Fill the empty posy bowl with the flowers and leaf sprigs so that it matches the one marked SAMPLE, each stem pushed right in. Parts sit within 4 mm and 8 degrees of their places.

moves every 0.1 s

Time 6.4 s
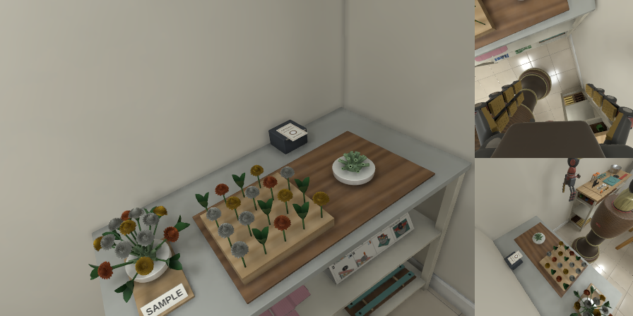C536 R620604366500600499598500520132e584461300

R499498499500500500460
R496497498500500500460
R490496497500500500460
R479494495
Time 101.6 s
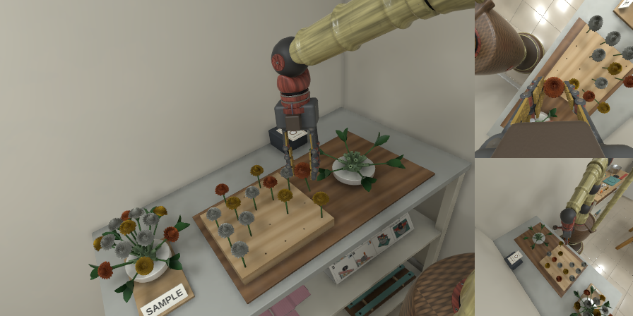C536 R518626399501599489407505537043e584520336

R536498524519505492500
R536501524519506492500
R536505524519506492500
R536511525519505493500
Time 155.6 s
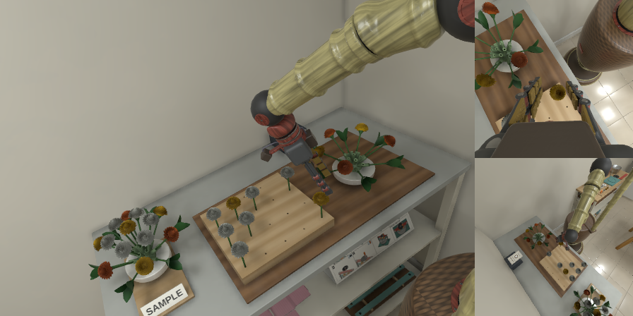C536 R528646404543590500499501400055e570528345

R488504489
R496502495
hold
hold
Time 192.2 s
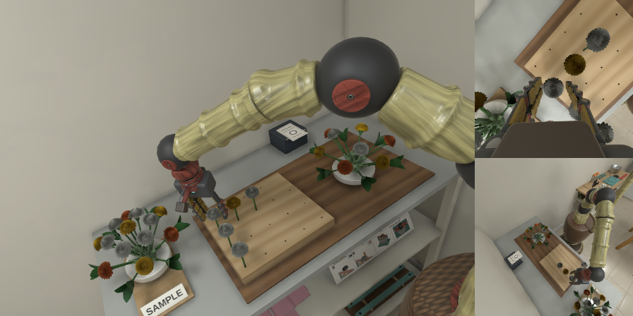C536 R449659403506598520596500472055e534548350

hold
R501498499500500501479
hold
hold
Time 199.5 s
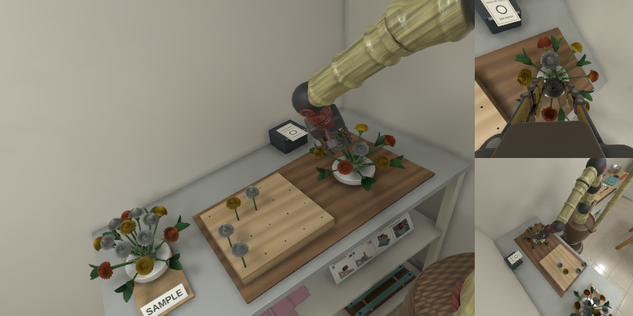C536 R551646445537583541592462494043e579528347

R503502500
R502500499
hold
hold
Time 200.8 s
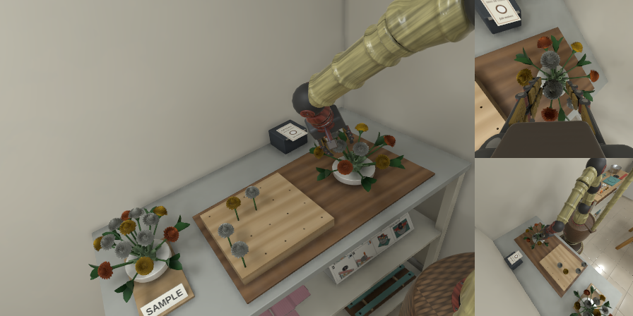C536 R551646444537583541592462494055e579528347

R490480486
R481481479499500501500
R472487470499501502500
R464494464499502504500
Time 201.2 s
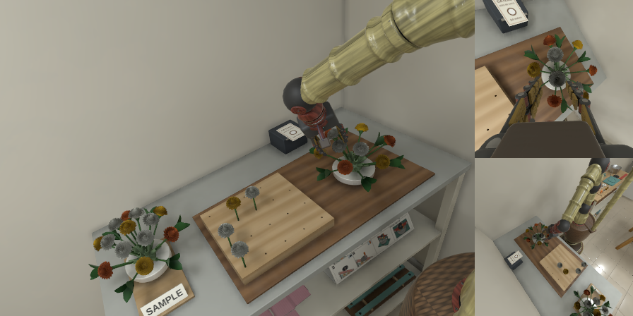C536 R543639436536584541593463494055e580526341

R460500461498503506500
R459502460497504508500
R459503459496505509500
R459502459496505509500
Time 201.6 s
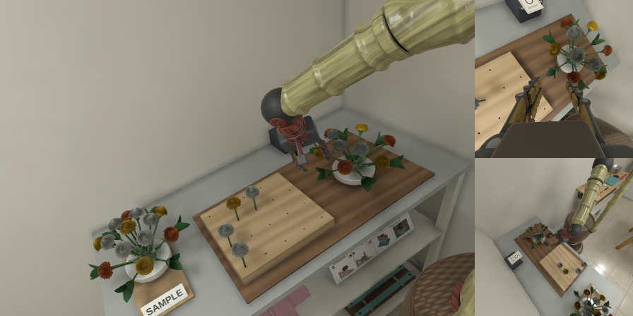C536 R525640420530588537595472489055e577526338

R459503459496505509500
R458503459496505509500
R458502459495505509500
R458502459495505509500
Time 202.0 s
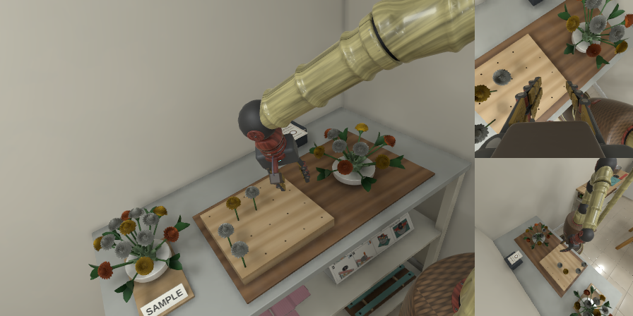C536 R508641404522592531597482484055e573527336

R458502459495505509500
R459503459496505508500
R458502459496505509500
R458503459495505508500
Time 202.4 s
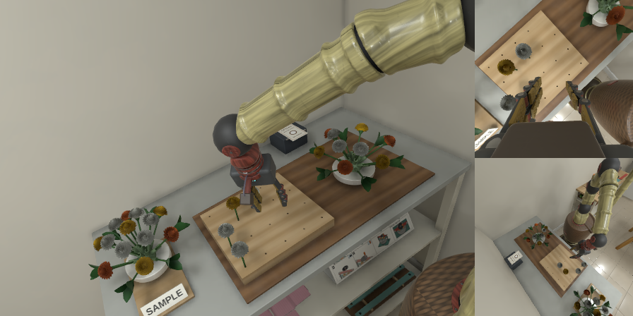C536 R490643388514596526597492477055e567528334

R458503460495505508500
R461505463496504506500
R466506467497502504500
R474506474498501503500
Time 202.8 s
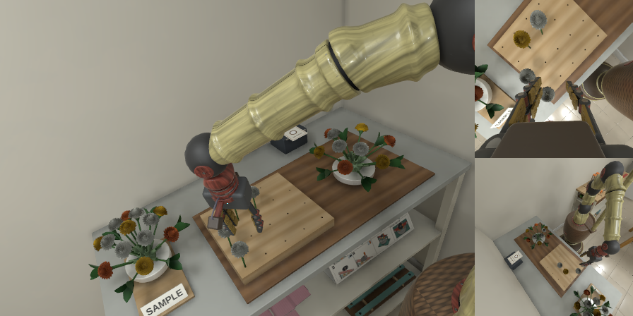C536 R473645373508597521596498472056e559530332

R483504482
R492502490
hold
hold
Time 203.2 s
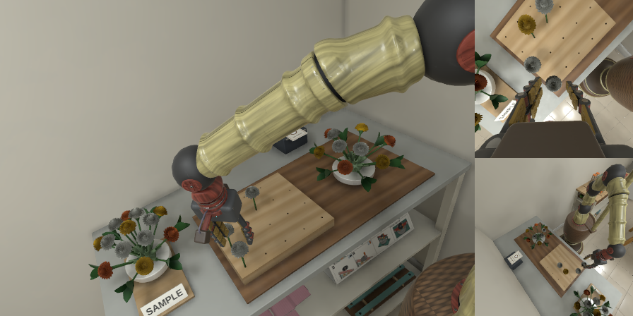C536 R468647368506598520596499472055e556532331

hold
hold
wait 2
R501504499
R501511500
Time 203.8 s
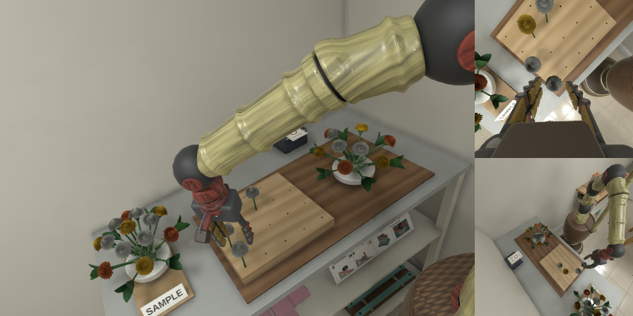C536 R468648369506598520596500472055e555532331

R501521500
R501525500
R502522499
R501513499
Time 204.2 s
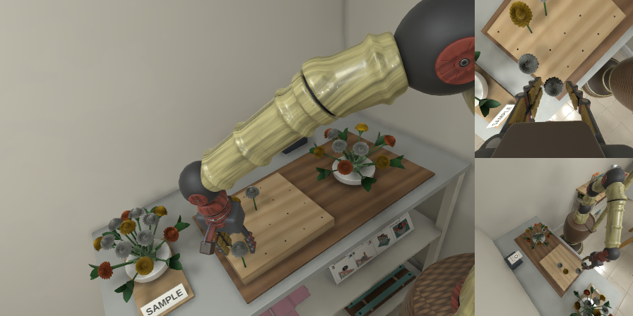C536 R468657369507598520596499472055e551535332

R501505499
hold
hold
R501498499501500500479
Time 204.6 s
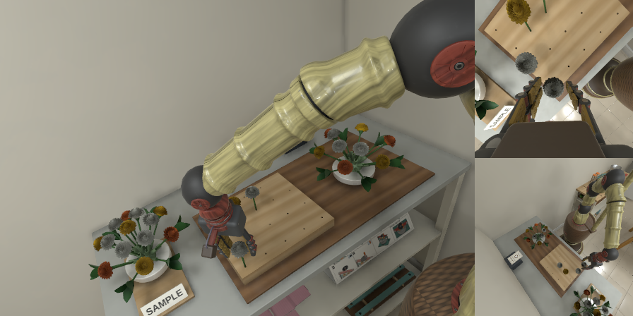C536 R468659369506598520596500472055e551535333

Re493495501
hold
hold
hold
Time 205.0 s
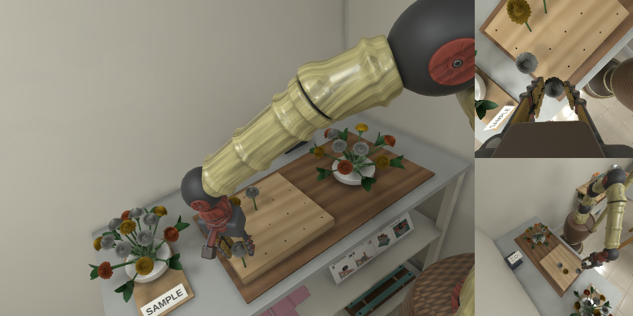C536 R468659369506598521596500472045e550534333

hold
hold
hold
R501497499
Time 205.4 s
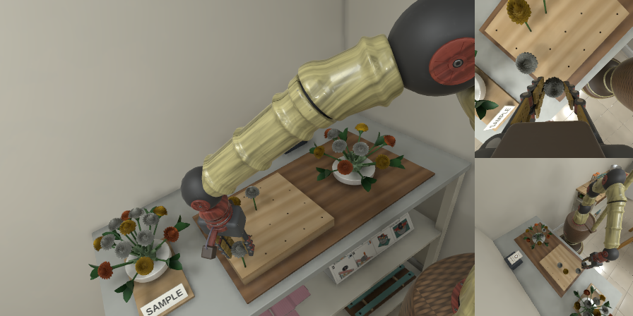C536 R468659369506598521596500472043e550534333

R501494499
R502489499
R502482500
R502475500
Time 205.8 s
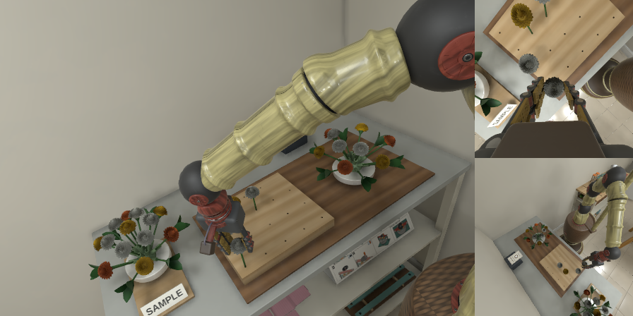C536 R468654369506598521596500472043e552533332

R501471499
R501471499
R501478499
R501486499
